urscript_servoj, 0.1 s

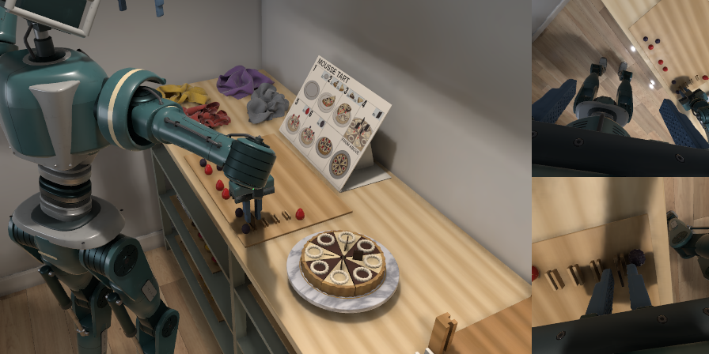R joints 89 107 -123 132 -115 66 -20, 214 -411 49, -1 -2 -100, -78 63 0, 19. L joints 150 5 -109 75 -30 98 -117, 352 -18 520, 0 0 -100, 0 -100 0, 110. Torso joints 486. Base. Camera -751 -914 928, 74 36 -57, 43 -90 0
servoj([1.5450, 1.8626, -2.1496, 2.3093, -2.0088, 1.1492, -0.3476]) # right
rq_move(211) # right
servoj([2.6239, 0.0949, -1.9078, 1.3064, -0.5228, 1.7146, -2.0411]) # left
rq_move(0) # left
set_torso([0.486])
set_base([0.000, 0.000, 0.0000])

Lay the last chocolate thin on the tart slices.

rq_move(223) # right
